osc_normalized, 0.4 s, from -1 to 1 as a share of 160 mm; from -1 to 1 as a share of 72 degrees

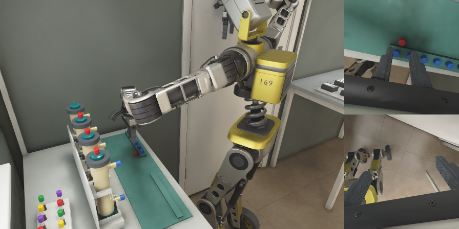R 275 -318 1226, 3 -7 -100, 13 -99 7, 110. L 392 331 872, 0 0 -100, 89 -45 0, 28. Base. Camera -291 1003 1503, 50 -72 -48, -82 -58 1

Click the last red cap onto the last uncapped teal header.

[0.000, 0.000, 0.000, 0.000, 0.000, 0.000, -1.00, -0.009, -0.062, -0.292, 0.000, 0.000, 0.000, 0.48, 0.000, 0.000, 0.000]
